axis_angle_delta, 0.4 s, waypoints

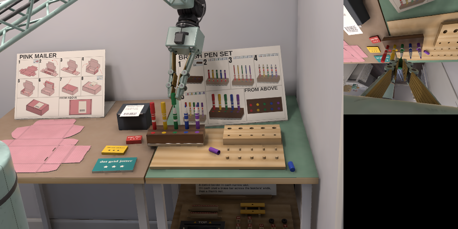R 768 -386 970, -59 17 -79, -27 -96 0, 15. Base. Camera -761 -641 1519, 91 16 -38, 14 -99 -9

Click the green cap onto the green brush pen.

position: 0.0 0.0 -1.2; gripper: 0.0
base: 0.0 0.0 0.0
